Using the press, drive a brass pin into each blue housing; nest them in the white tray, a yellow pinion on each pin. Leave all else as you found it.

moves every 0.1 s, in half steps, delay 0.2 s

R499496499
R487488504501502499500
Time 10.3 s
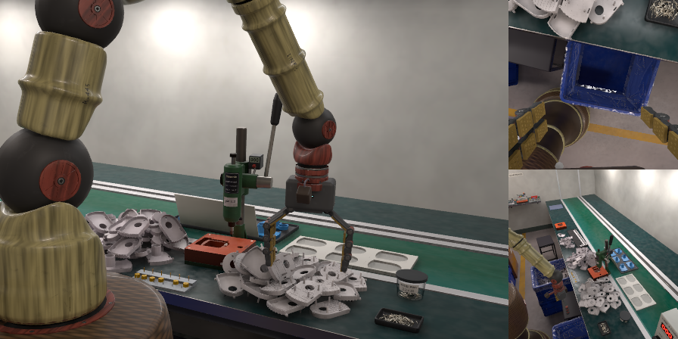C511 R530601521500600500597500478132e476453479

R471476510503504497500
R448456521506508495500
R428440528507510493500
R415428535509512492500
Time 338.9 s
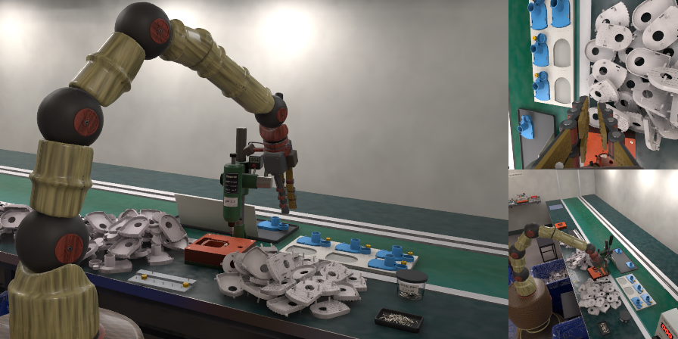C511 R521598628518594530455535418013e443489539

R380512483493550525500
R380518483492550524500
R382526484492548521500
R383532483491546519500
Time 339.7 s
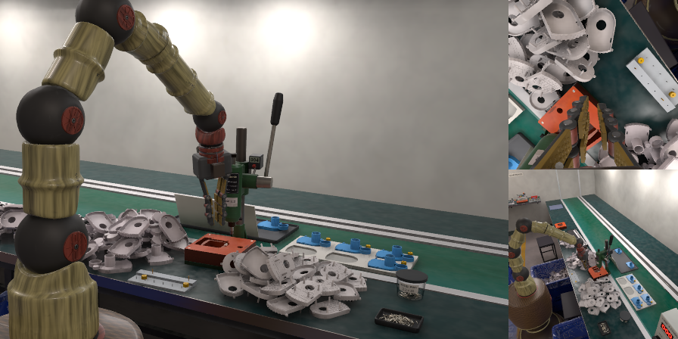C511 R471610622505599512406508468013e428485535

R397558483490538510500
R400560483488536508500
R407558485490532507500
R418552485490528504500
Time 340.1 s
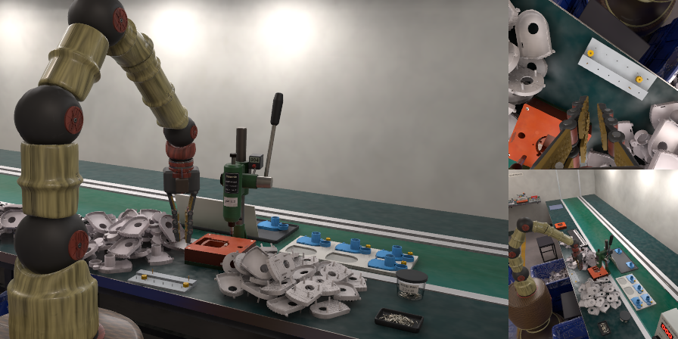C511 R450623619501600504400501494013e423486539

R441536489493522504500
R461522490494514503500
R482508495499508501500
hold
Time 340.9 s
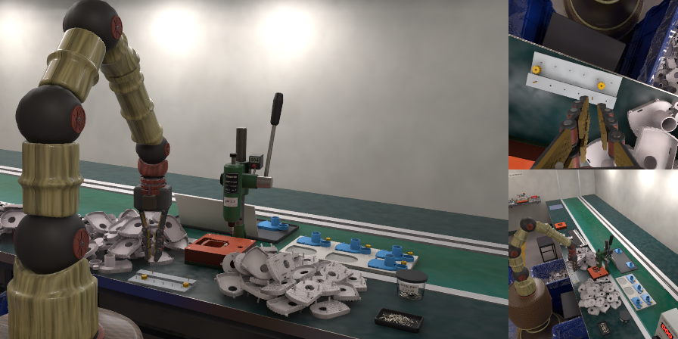C511 R439630617500600499400500508013e420489545

R501520499
R501528499
R501526499
R502522496
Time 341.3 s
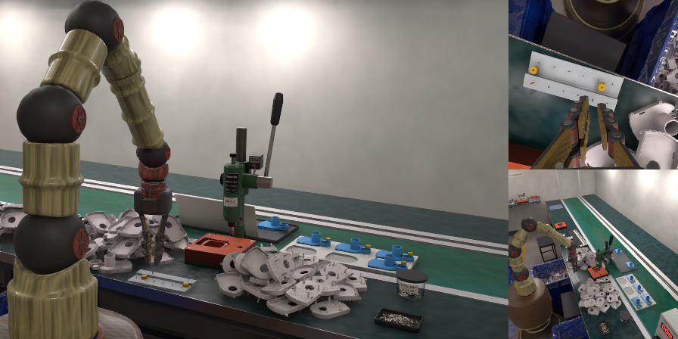C511 R439634618500600499400500508013e421490547

R500514497
R500506497501502499500
hold
hold
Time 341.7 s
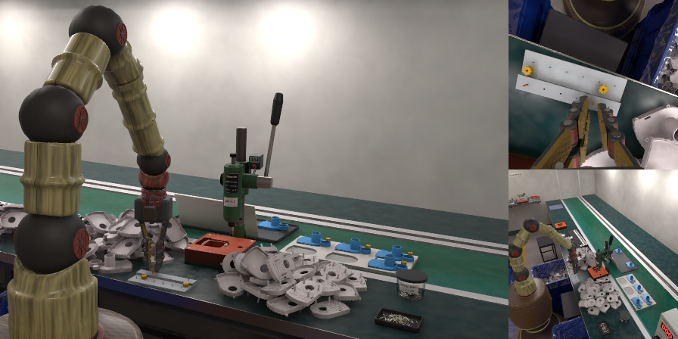C511 R439638617500600499400500508013e422492549

R501496499500500500487
hold
hold
hold
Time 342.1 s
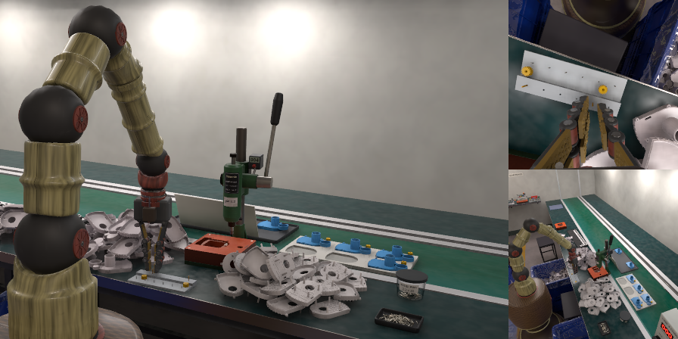C511 R439638617500600499400500509013e422492550

hold
hold
hold
hold
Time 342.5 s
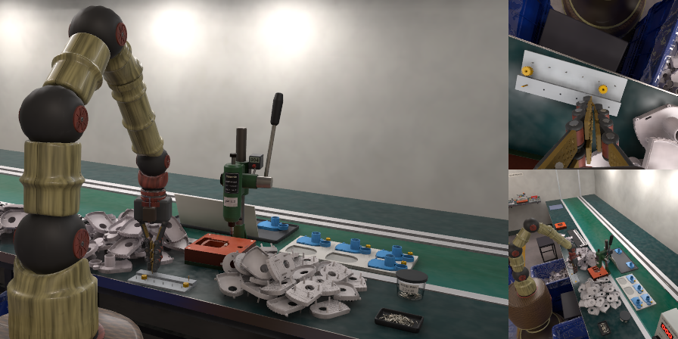C511 R439638617500600499400500509002e422492549

hold
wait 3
R503498497
R504498496
hold
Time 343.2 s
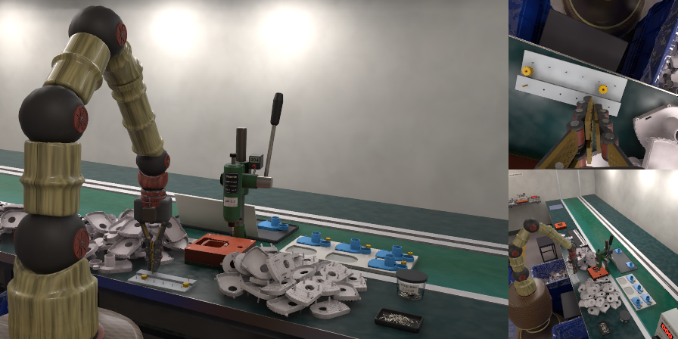C511 R439638617500600499400500509001e422492550

hold
R502486496
R506474497501500499500
R530470505509506498500
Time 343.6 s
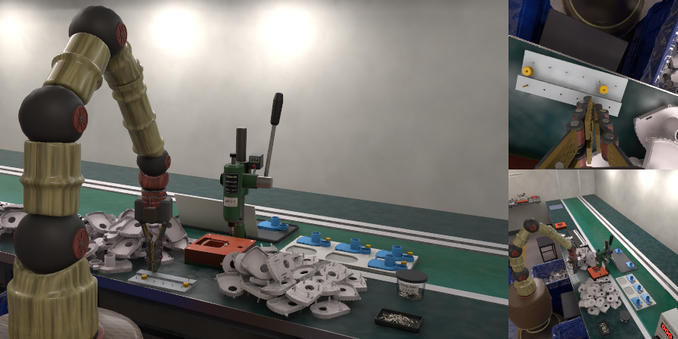C511 R439638617500600499400500509000e422491549

R558478512516512496500
R586490519521516494500
R600498522527520491500
R600504522527520488500
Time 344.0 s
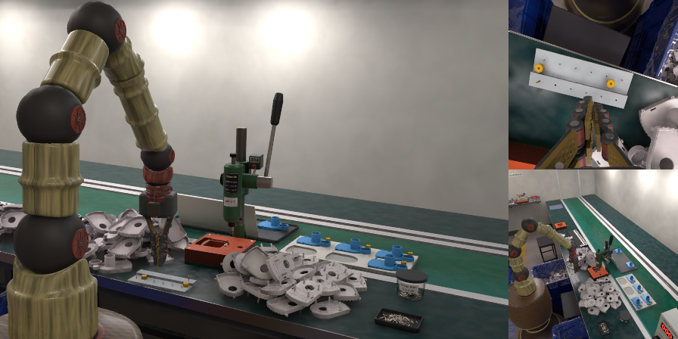C511 R447634619502600506401501514001e424490545

R588508519525518488500
R556520511516510491500
R524530502
R504528496
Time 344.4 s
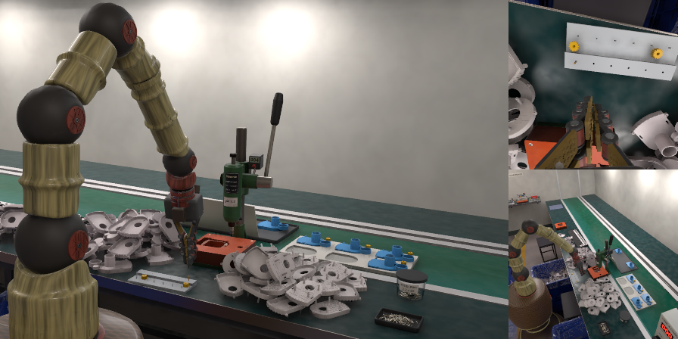C511 R466635624510597522404503527001e429491544

R498516491
R496508487
R496510481499502501500
R496510481
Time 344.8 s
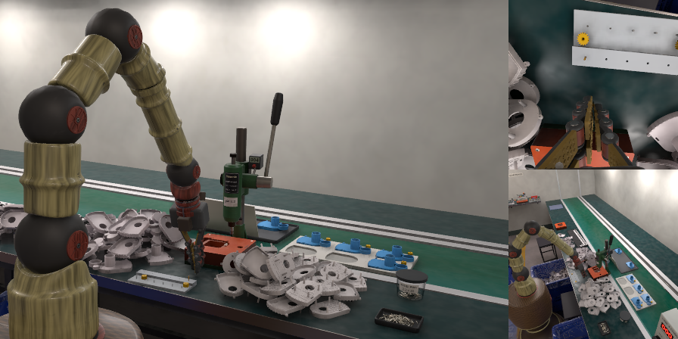C511 R467639623512596524404505527001e430493546

R495510483
R495510483
R495510483
R496510484
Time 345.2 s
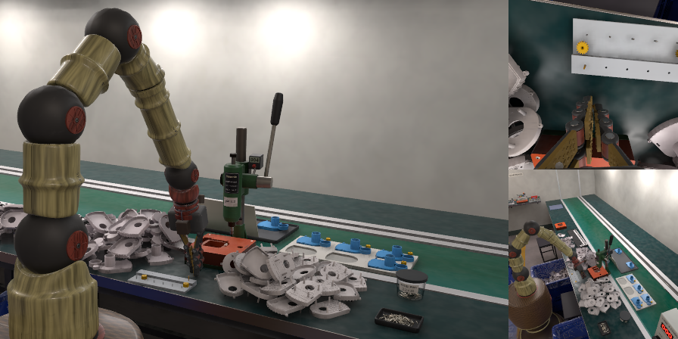C511 R466641621511596524404504528002e430493545

R498510486
hold
hold
hold
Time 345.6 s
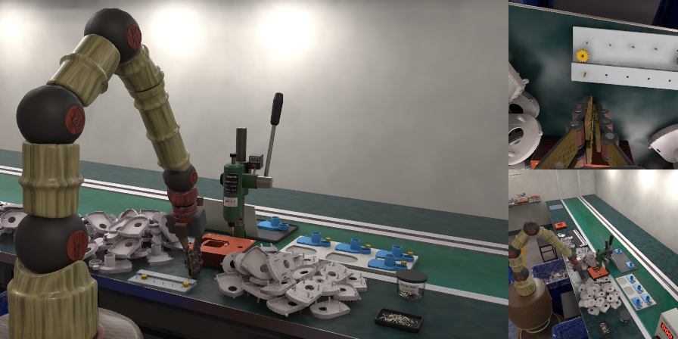C511 R466642619512596524404505528001e430493545

R496492490507500496500
R496474490516500494500
R499460493527500488500
R504456499535502484500
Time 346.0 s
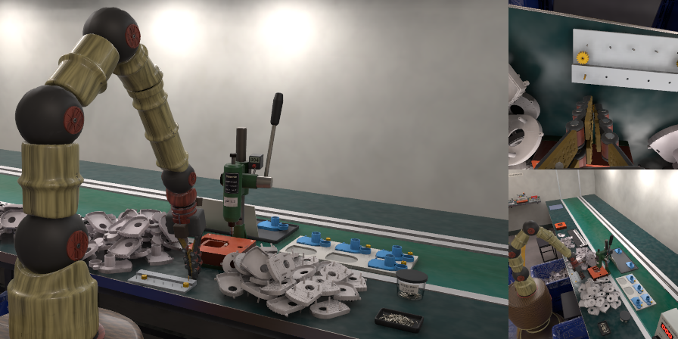C511 R466641618514595529404506528001e428492541

R504460502538502482500
R515460516543502476500
R533462532552504471500
R546466547559508467500
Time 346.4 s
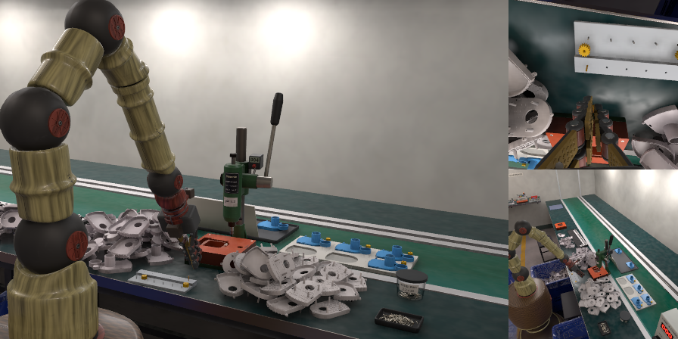C511 R467632619526582551406510531001e424489532

R549468553561508466500
R550474557561508466500
R550484563562508467500
R547498566559506470500
